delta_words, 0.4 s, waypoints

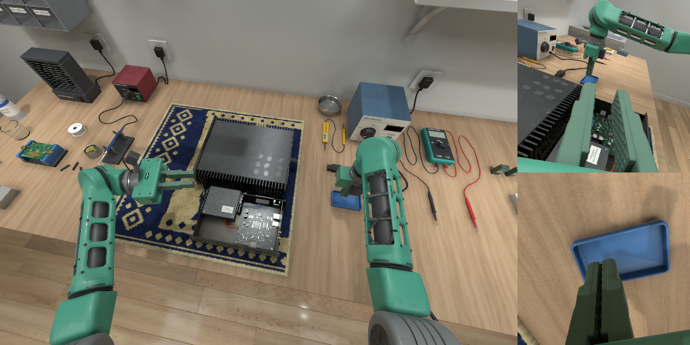R 290 661 293, 0 100 0, 98 0 -19, 2. L -162 475 254, 100 0 4, 4 0 -100, 18. Base. Head 10 60. Camera 695, 0 87 50, 100 0 0

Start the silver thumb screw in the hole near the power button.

R left 73 up 93 near 9 tipaway 5 tipleft 24 close 2 L right 118 down 3 away 5 cw 13 E500500
